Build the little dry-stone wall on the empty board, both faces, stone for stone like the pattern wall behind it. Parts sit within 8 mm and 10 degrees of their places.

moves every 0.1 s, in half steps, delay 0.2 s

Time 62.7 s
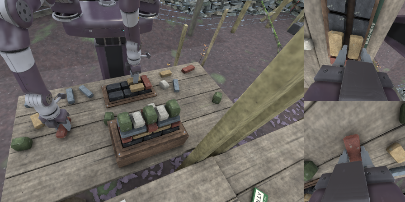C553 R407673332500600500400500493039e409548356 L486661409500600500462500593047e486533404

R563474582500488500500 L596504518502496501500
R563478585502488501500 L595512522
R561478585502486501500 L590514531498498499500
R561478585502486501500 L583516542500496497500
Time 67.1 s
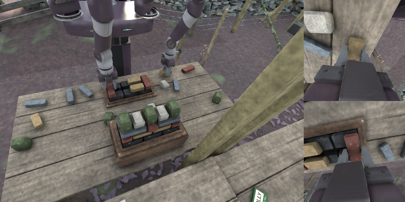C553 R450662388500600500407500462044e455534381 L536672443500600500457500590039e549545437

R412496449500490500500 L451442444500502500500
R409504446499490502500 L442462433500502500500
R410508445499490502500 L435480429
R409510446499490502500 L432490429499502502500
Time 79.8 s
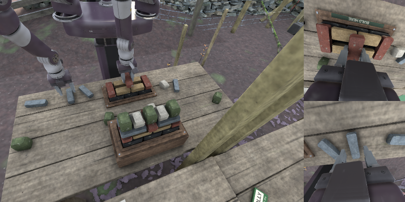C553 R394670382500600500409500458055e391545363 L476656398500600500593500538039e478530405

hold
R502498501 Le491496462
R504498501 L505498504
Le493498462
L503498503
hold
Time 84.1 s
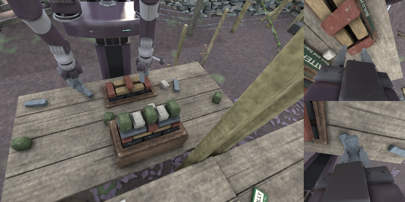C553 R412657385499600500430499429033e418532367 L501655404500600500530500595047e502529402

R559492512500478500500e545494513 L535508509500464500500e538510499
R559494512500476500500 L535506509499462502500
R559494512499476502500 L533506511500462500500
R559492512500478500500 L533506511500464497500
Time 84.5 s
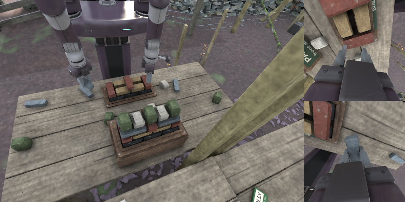C553 R424655387500600500443500418033e434530373 L509657406500600500503500600047e511531402

R559492512500478497500 L533506511500464497500
R556494512501478498500 L533506508500464500500
R556496512501478498500 L533508508500464500500
R556494512501478498500 L533508511501462498500
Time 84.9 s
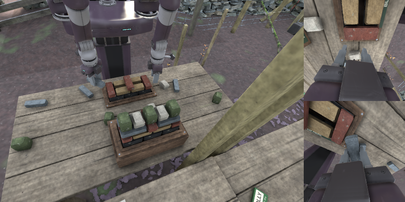C553 R438654390499600500459499409033e447528381 L517659408500600500475500597047e519533404

R556494512500478500500 L533506511501462498500
R557494511498478499500 L533506508498464499500
R556494512500478497500 L532506509498464499500
R556494512501478498500 L532506509501464498500
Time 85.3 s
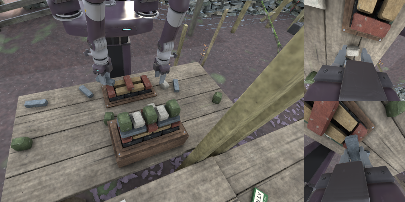C553 R450653392499600500474499403033e456526390 L525661410500600500448500586047e527535407

R556494512500478500500 L533508508501462498500
R555494511500478500500 L532508509500462500500
R555494511501478498500 L532506509500464500500
R556494512501478498500 L532506509500464497500
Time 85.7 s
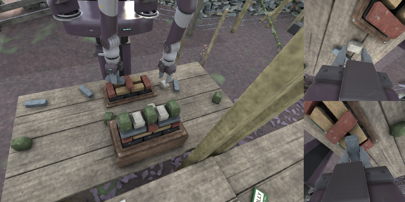C553 R463652395499600500491500400033e462525398 L532663412500600500426500568047e534537410

R557496511500478497500e515504529 L532508509500464497500
R555496511498478499500 L532508509500464500500
R556496512498476499500 L532508509500462500500
R556496512500476500500 L532508509501462498500
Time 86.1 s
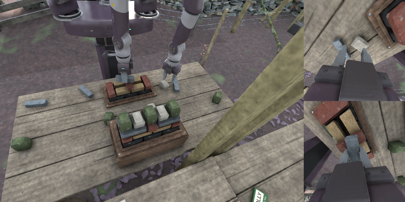C553 R475652397500600500508500400033e466526404 L540665414500600500411500545047e540539414

R555500514500478500500 L533510508501464498500
R550502512501480498500 L529508507500466500500
R530502508501488498500 L516504506500478500500
L503500503
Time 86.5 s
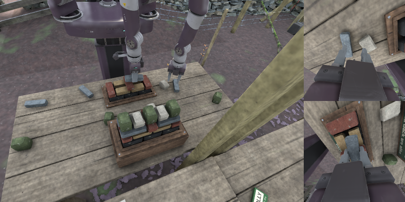C553 R488652399499600500525500403033e470528408 L548667415500600500402500518047e545541418

hold
hold
hold
hold
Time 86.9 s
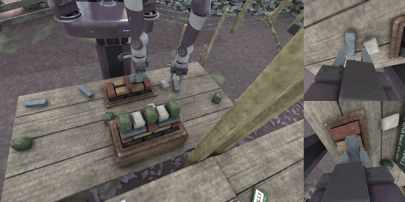C553 R491652399500600500528500404033e470529408 L549668416500600500401500512047e546541418

L497498503
R496498502 L496498502
hold
hold
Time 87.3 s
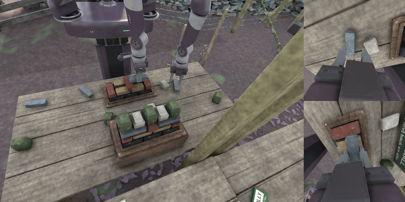C553 R491652399500600500528500404033e470529408 L549668416500600500401499512047e546541418

R496496502
hold
R507500504500496500500 L503500503498494499500
R524504506500488500500 L512504505498482499500
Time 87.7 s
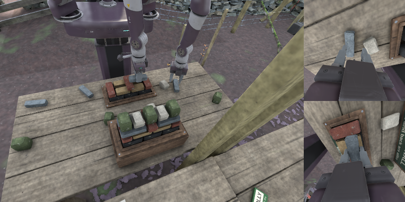C553 R490652399500600500528500404033e470529408 L549668416500600500401500512047e546541418

R532506507498486499500 L516506506500478500500
R526504507498490499500 L514504505500482500500
R514502505500494500500 L509502502500490500500e517504499
L502498501500496500500e511502494
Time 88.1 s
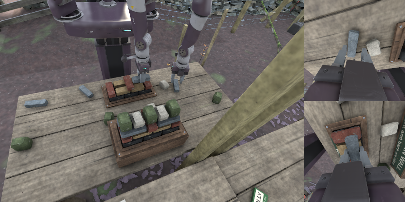C553 R496654401500600500536500407033e473532410 L552669417500600500400500499047e548543419

L499498502e504502498
Le500502500
hold
hold
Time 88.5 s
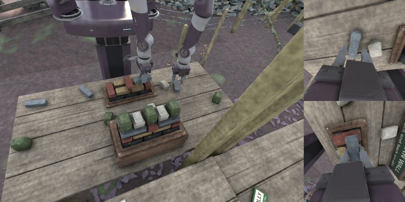C553 R497654401499600500537500407033e473532410 L553670417500600500400500497047e549543419

R497512500498498499500 L499516502
R497526497 L500532500
R498530499 L497536500
R497524500 L497530500
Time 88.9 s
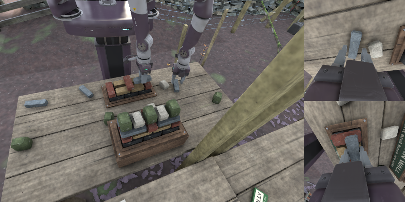C553 R497657400500600499538500407033e474535410 L553673417500600500400500497047e550546418

R496518502 L497522503
R497512503 L497514503
R497506503 L499506502
hold
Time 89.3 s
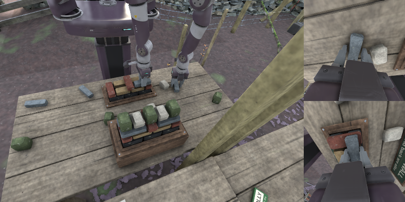C553 R497662400500600499538500407033e476539409 L553679417500600500400500497047e551552418

hold
R497500500501500498510 L497498500501500498476
R497500500501500498505
R497500500500500500500
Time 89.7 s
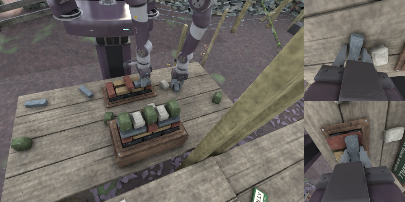C553 R497662400500600500538500407040e476539409 L553679417500600500400500497036e551552417

hold
R499496502 L499494502
R499480502 L499480502500504500500
R494462500500502500500 L496462502500508500500
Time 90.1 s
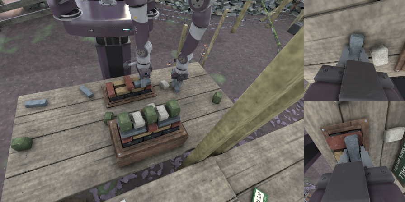C553 R497662400500600500538500407038e476539409 L553679417500600501400500497033e550552417

R473452500500508500500 L489448501500514500500
R450452496500518500517 L484440500500524500500
R422470492500528500500 L473436497499530502500
R403490489500534500500 L460436497499534502500
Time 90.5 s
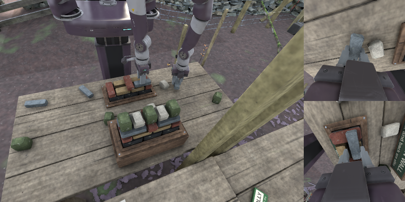C553 R492653400500600500532500405049e471530408 L551669417500600500400500509033e548542418

R394502490500536500500 L449442498500534500500
R393508488500538500500 L440450498500534500500
R393510488502536501500 L435460496500536500500
R393510488500536503500 L432466496502536501500
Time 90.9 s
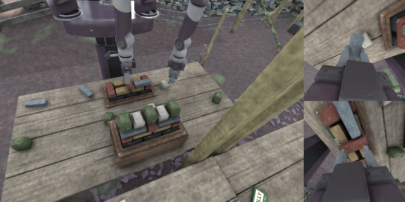C553 R470653397501600500505500400055e464526401 L541657416501600500406501534033e539530416

R394512490499536502500 L428472497502534501500
R394512490499536502500 L426476496499534502500
R393514488499538502500 L423480496499536502500
R393516488499538502500 L422482495499536502500
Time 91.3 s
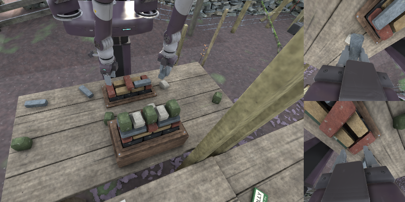C553 R447656395500600500478500402055e455530389 L526651414501600500418500557033e526524412

R394522490499536502500e413538420 L422486495500536503500
R397528492499536502500e400548426 L422488495502536501500
R414536491499534502500e402556435 L423494496500534500500
R432542493499528502500e413554453 L426502496499534502500e456500493
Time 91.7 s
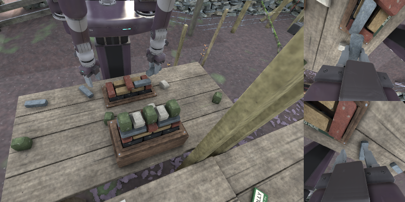C553 R425660393501600500451501413055e435538372 L509648413501600501437500577033e509521407

R453538496499520502500 L436514497500532503500
R474530499499514502500 L448522499500528500500
R490518499 L466524499499520502500
R497506500499502502500 L484522500499514502500
